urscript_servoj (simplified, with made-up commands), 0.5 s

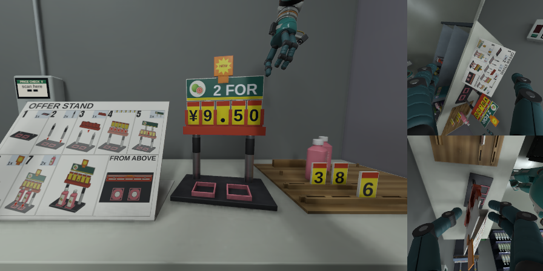R joints 153 46 109 67 42 104 -36, 331 -563 399, 11 22 -97, -79 62 5, 46, tips 0 -32 145, 12 31 147, -12 31 147. L joints 105 108 -49 118 -60 76 24, 397 278 416, 56 -36 -74, 71 -25 66, 126, tips 0 75 145, 12 -74 147, -12 -74 147. Torso joints 470. Base. Head -46 6. Camera 172 -66 224, 69 -71 -11, -72 -70 0
right: servoj([2.6660, 0.7996, 1.8974, 1.1620, 0.7390, 1.8102, -0.6265])
right: rq_move(162)
right: set_thumb([0.000, -0.032, 0.145])
right: set_index([0.012, 0.031, 0.147])
right: set_middle([-0.012, 0.031, 0.147])
left: servoj([1.8310, 1.8887, -0.8564, 2.0651, -1.0528, 1.3272, 0.4142])
left: rq_move(0)
left: set_thumb([0.000, 0.075, 0.145])
left: set_index([0.012, -0.074, 0.147])
left: set_middle([-0.012, -0.074, 0.147])
set_torso([0.470])
set_base([0.000, 0.000, 0.0000])
set_head([-0.7979, 0.1064])

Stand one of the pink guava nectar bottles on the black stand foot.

right: servoj([2.5957, 1.0615, 1.9881, 1.1389, 0.6140, 1.6113, -1.0876])
right: set_index([0.012, 0.030, 0.147])
right: set_middle([-0.012, 0.031, 0.146])
left: servoj([1.8339, 1.8876, -0.8539, 2.0640, -1.0535, 1.3309, 0.4162])
set_head([-0.7956, 0.1063])
